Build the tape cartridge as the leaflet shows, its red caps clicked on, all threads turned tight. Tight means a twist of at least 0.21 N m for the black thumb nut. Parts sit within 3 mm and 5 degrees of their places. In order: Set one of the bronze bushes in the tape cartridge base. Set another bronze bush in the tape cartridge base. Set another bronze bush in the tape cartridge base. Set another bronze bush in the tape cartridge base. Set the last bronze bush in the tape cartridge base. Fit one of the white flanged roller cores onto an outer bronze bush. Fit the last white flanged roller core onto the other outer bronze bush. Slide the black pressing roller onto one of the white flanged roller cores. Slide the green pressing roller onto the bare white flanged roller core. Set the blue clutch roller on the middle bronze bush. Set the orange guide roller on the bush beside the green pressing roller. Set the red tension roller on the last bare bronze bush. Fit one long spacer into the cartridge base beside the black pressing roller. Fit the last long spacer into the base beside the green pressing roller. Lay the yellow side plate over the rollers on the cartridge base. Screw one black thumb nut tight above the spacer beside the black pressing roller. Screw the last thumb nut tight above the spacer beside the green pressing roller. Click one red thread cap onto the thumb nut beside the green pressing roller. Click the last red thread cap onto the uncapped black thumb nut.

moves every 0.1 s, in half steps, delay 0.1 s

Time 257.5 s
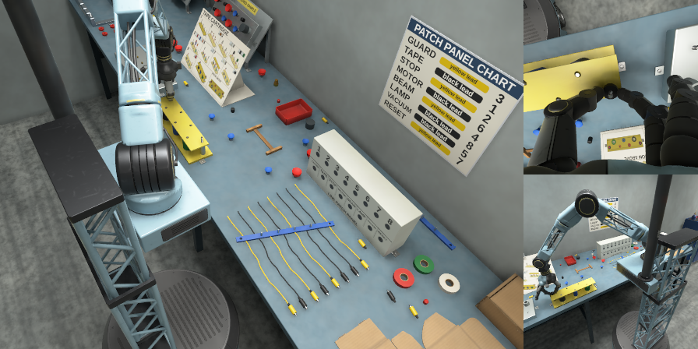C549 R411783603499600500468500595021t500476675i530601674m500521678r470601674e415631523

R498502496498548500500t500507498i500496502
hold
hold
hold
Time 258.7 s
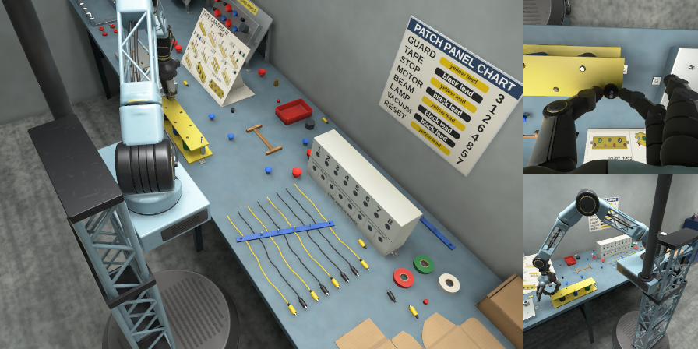C549 R411782603500600500441500580025t500474675i530597676m500523678r470596676e418630523

R502508500500402500500t500504500m500496500
R500510500500408500500t500504500m500496500
R500506500500440500500t500499500m500500501
R500504500t500506498i500501499m500490497r500499500
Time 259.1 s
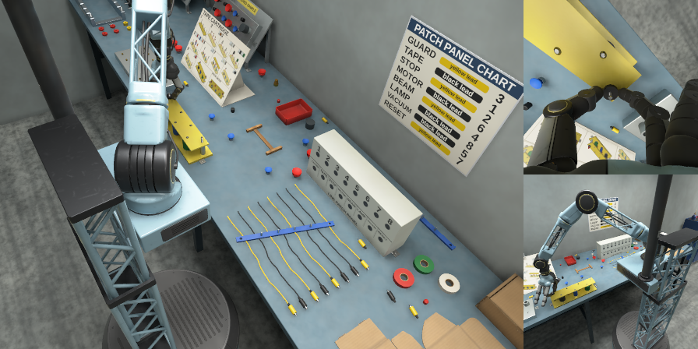C549 R411784603500600500403500526025t500475676i530623658m500523678r470623658e428631525

Rt500513496i500496503m500479492r500493506
Rt500516495i500492507m500476490
Rt500510497i500490508m500486495r500492506
R500500500500506502500t500507498i500492506m500490496r500492506
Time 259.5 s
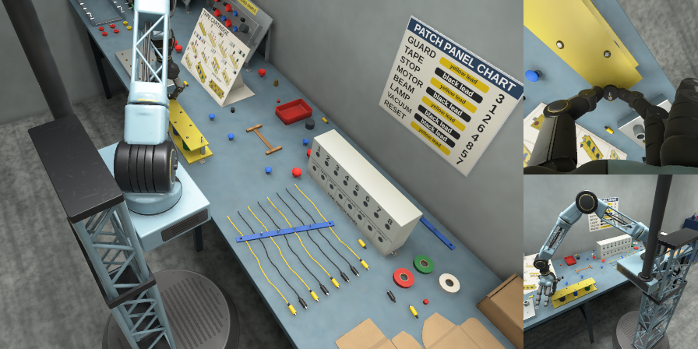C549 R411784603500600500402500522022t500476675i530616664m500521678r470618662e430631526

R500500500500540502500r500492506e476498498
R500502498500578500500t500509497i500496503m500486495r500492505
R498502498500600498500t500510496i500497502m500482493r500492505
R500502498498602500500t500512495m500480492r500492505
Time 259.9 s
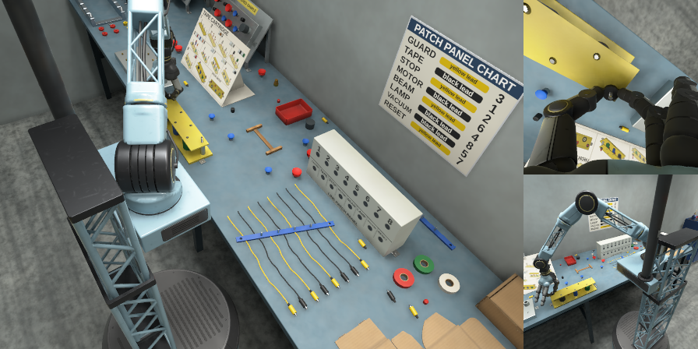C549 R411784603500600500417500555022t500476675i530610669m500522678r470608669e425631525

R500502498498602500500t500514495m500477491r500492505
R500502498500602500500t500516494i500499501m500474489r500493504
R500502498500602500500t500516494i500498501m500473488r500496502
R500502498500602500500i500499500
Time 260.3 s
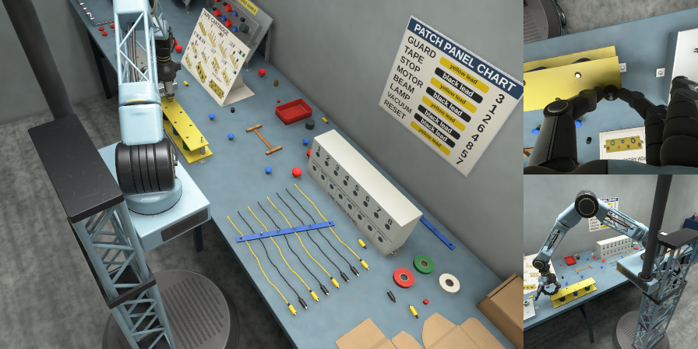C549 R411784603500600500475500597022t500477675i530608670m500522677r470600675e415631524

R500502498500594500500r500498501
R500502498500586498500e450510491
R502502496498572500500
R502502496498558500500
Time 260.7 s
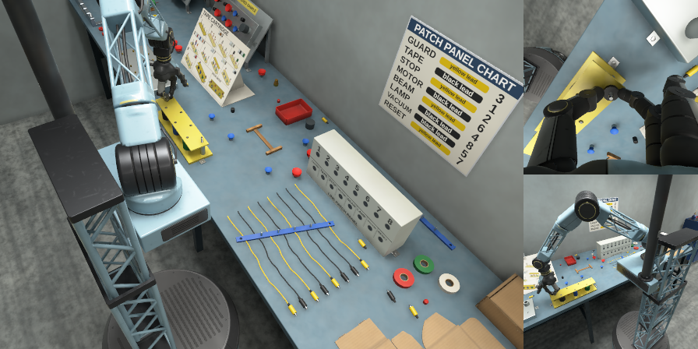C549 R411784603500600500538500592022t500477675i530601674m500522677r470598675e406632522

R504502496500536500500
hold
hold
hold
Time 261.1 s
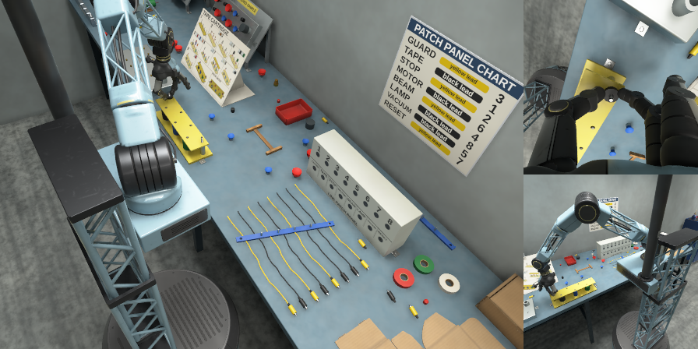C549 R410784604499600501557500582020t500478674i530601674m500522677r470597676e402633522

Rt500507498i500504498m500486495
Rt500501500i500501500m500499500
Rt500499500m500501500
hold
Rt500499500m500499500
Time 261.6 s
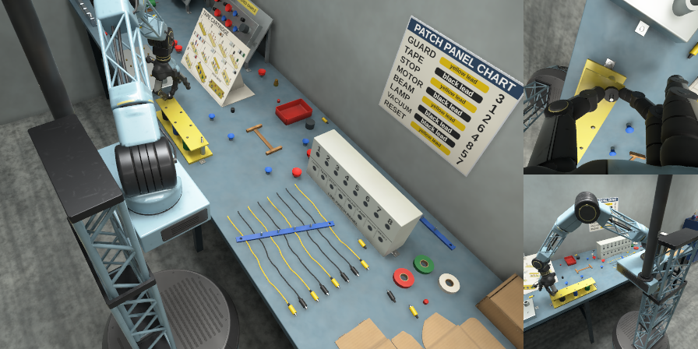C549 R410784603499600500557500582024t500478675i530602674m500525678r470597676e402633522

Rt500499500i500503498m500499499r500502499
Rt500494500i500507496m500503499r500506497
Rt500491500i500513492m500505499r500515491
Rt500490501i500518488m500506500r500520487
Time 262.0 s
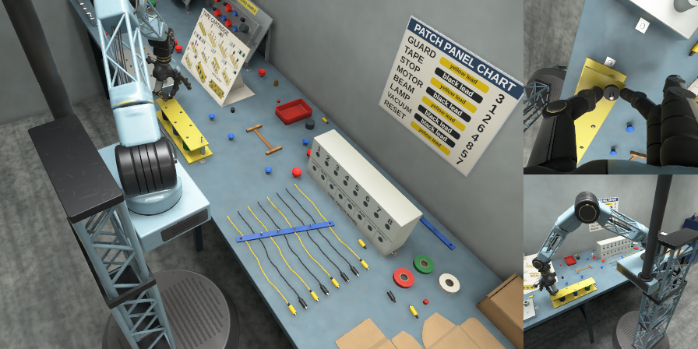C549 R411784603499600500557500582029t500474675i530602674m500527678r470601674e402633522

Rt500495501i500512491m500503500r500518487
Ri500514489r500513490
Ri500511491r500508493
R500488498i500511491
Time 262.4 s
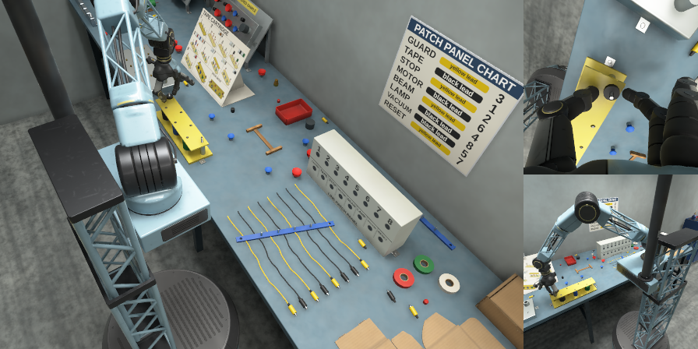C549 R411784603499600500557500582040t500467675i530615665m500531678r470621660e402633522

R500468498i500508493
R500462500i500504496
R500476500r500501499
R502494500
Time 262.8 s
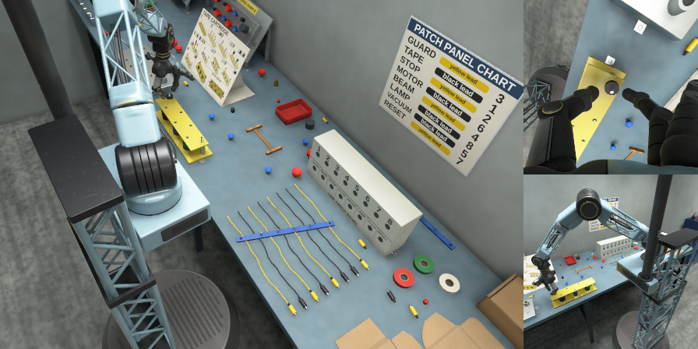C549 R411779603499600501557500582040t500467676i530623658m500531678r470624657e403630520

Ri500504497
hold
Ri500504497
Ri500501499
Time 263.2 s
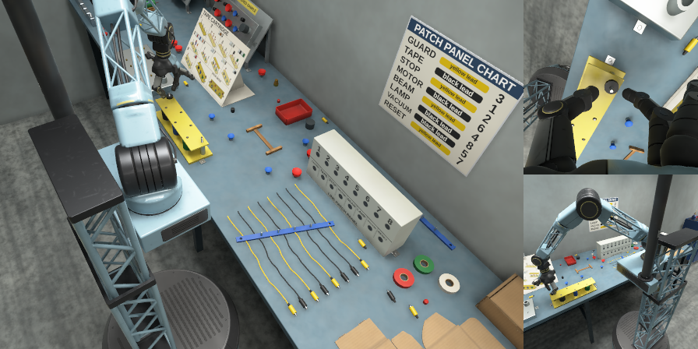C549 R411779603499600500557500582040t500467676i530625657m500531678r470624657e403630520

hold
R500496498t500504499i500497502m500494499r500498502
R500496500500476500500t500501500i500501499m500500501r500501500e500498500
R500498500498434498500t500503500i500502498m500496500r500499501
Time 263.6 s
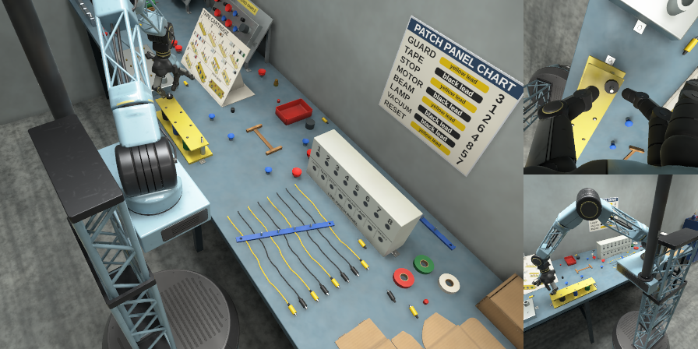C549 R411778603499600500557500582039t500468676i530622659m500530677r470624657e403630520

R500502500498402498500t500499501i500503497m500502501r500501499
R500504500500392500500i500505496
R500504498500392502500
R500506498500392502500
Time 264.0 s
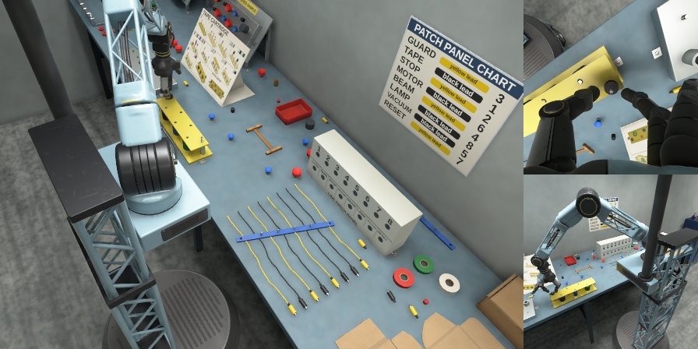C549 R411779603501600499501501600037t500469676i530621661m500529678r470624657e409629521

R500512500500392500500
R502516500500392500500i500502498
R500520498500392500500t500504500i500501499m500496500
R502520500500392502500t500506500m500495500e550514515
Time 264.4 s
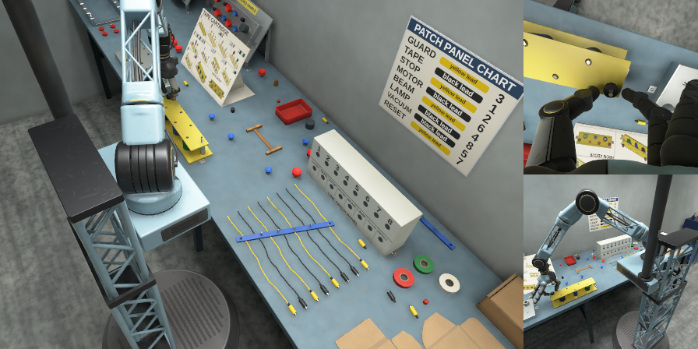C549 R411781603501600499430501572038t500468676i530624658m500530678r470625656e420629523

R500516500500416502500m500495500
R500508500500458500500t500506500m500495500
R500502498500488500500t500506500m500495500
Rt500501500m500495500
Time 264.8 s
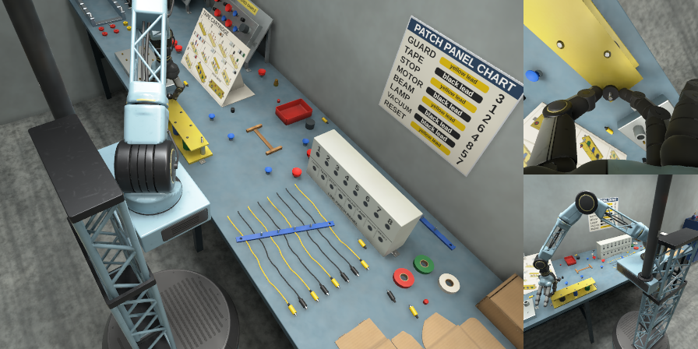C549 R411784603501600500402501522028t500473676i530623659m500524678r470625656e428631526

Rm500498500
Rt500508497i500500499m500489496r500497503
R500502500500520500500t500515494i500497503m500479491r500493506
R500502500500552500500t500521492i500493505m500471487r500493506
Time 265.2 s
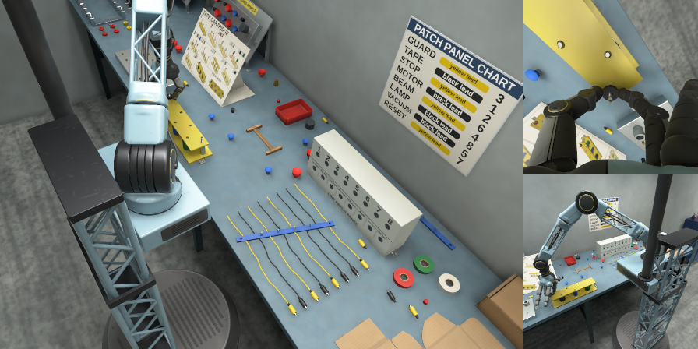C549 R411784603501600500402501522023t500475676i530621660m500522678r470624657e428631526

R500502498500574500500i500493506r500492506
R500502498500584500500i500492506r500492506
R502502502502586500500i500492505r500492506
R504502506502584500500i500492505r500492505
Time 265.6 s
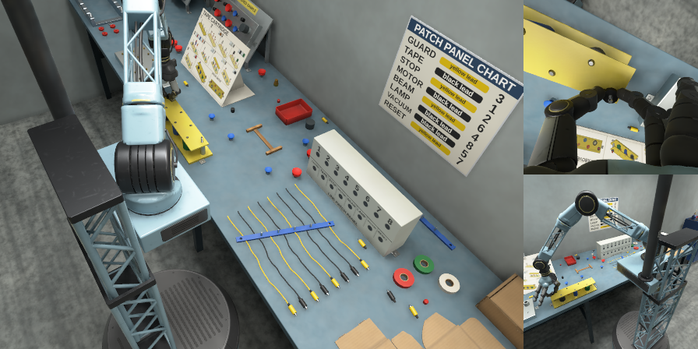C549 R410784602500600499425501566019t500478675i530613667m500520677r470614665e422631525

R508502506502578500500i500493504r500492505
R510502506500570498500i500492505r500492505
R516500506500550498500i500492504r500492505
R518500504500526498500r500492505
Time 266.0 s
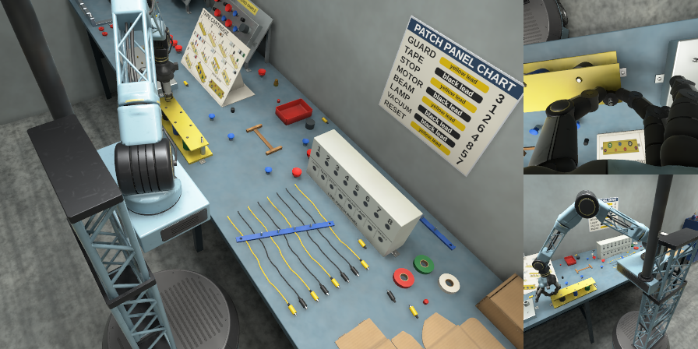C549 R409785602500600499467501594015t500480674i530603673m500518677r470605671e414631524

R520500504
Ri500496502r500496502
hold
Rt500507497i500498501m500487495r500499500
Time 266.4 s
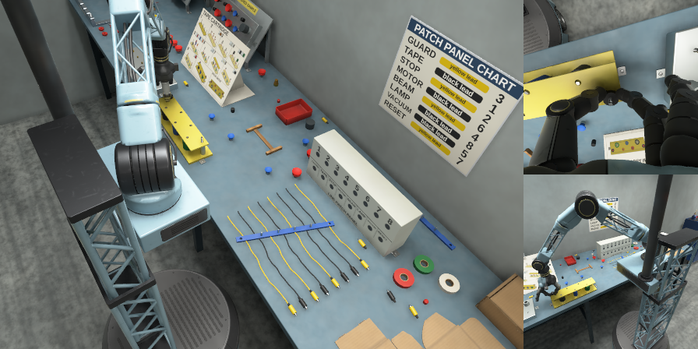C549 R409785602500600499472501596015t500480674i530597675m500519677r470598675e413632524

R518498502t500501500i500502499m500499500r500502499
Rt500499500m500501500
R518498502
Rt500500499m500499499
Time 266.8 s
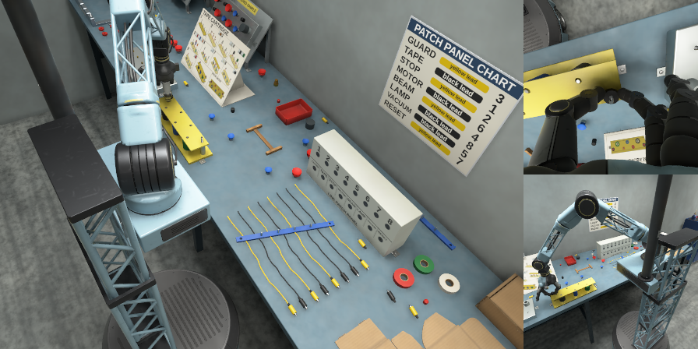C549 R410784602500600499473501596021t500478675i530598675m500523678r470599675e413631524

Rt500500499
R506500500t500496500i500502499m500501499r500502499
Rt500490500i500514492m500506499r500513492
Rt500488501i500516490m500507500r500516490
R502498500t500492501i500518489m500507500r500519487
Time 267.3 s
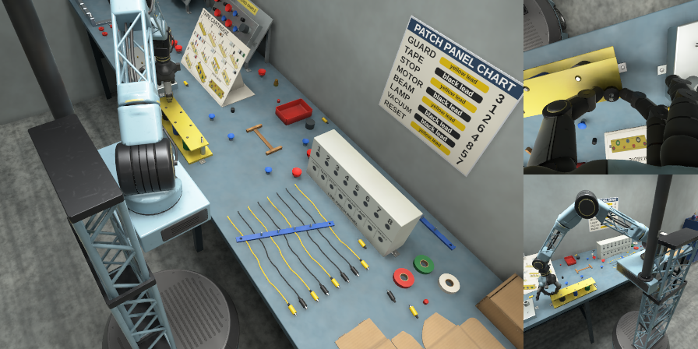C549 R411784603501600499473501596027t500475675i530599674m500525678r470600674e413632524

Rt500498501i500516488m500503501r500516488
R500498502t500499500
R504500506t500505499i500504496m500491499r500503497
Rt500501500i500503497m500499500r500502498
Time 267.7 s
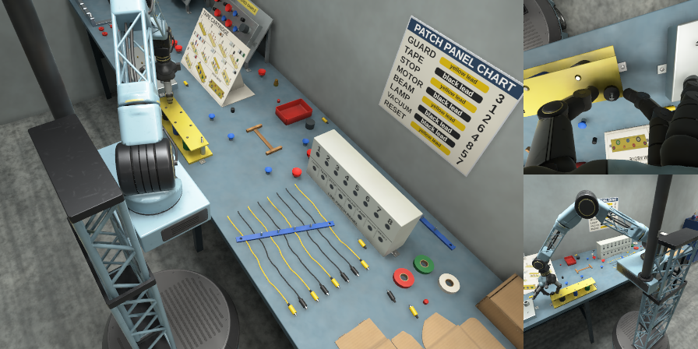C549 R411784603501600499473501596042t500467676i530622659m500532678r470623659e413632524

R506500502t500504500m500497500
Rt500504501m500496501e496500498
Rm500496500
R498500500t500504500m500495500
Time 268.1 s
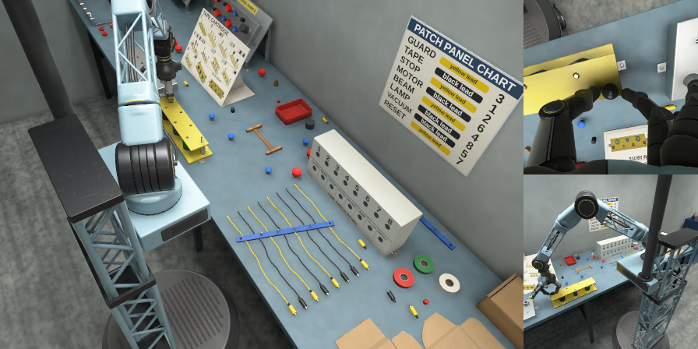C549 R412784604501600499473501596036t500469675i530624657m500528678r470624657e413632524

Rt500505500m500499500
Rt500502499m500498499
Rt500509497i500496503m500487496r500496503
Rt500515495i500493506m500476491r500493506
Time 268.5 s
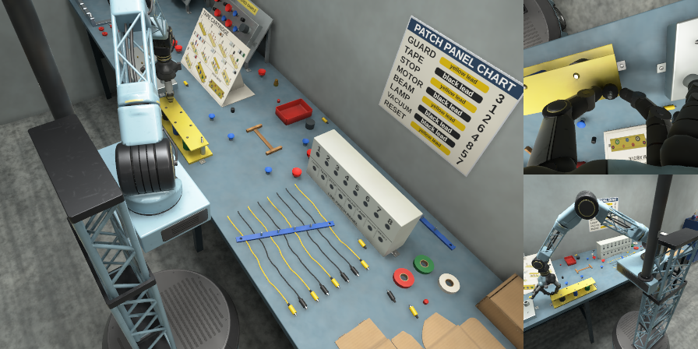C549 R412784604501600499473501596029t500473676i530625657m500526678r470625657e413632524

Rt500519493i500493506m500472489r500493506
Ri500492506m500474489r500492506
Rt500514496i500492506m500482494r500492506
Rt500509498i500492506m500490497r500492506
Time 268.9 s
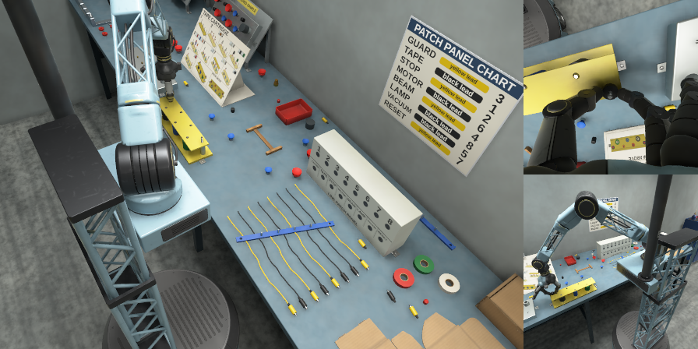C549 R412784604501600499473501596023t500474675i530616664m500521677r470616664e413632524

Ri500492505r500492505
Ri500492505m500489496r500492505
R500500500502508500500t500509497i500492505r500492505
R500500500502522500500i500492505r500492505
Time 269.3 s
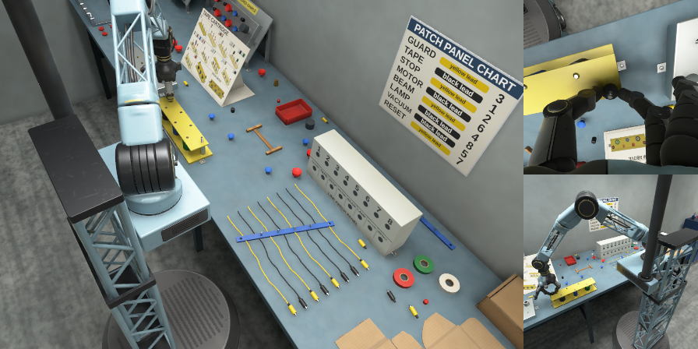C549 R412784604501600499473501596024t500474676i530607669m500522678r470607670e413632524

R500500500500532500500t500510497i500492504m500487496r500492504
R500500500500536500500t500509497i500493503m500489496r500495502
R498500500500536500500t500511496i500495502m500486495r500497501
R498500500500536500500t500513495i500497502m500484494r500496501
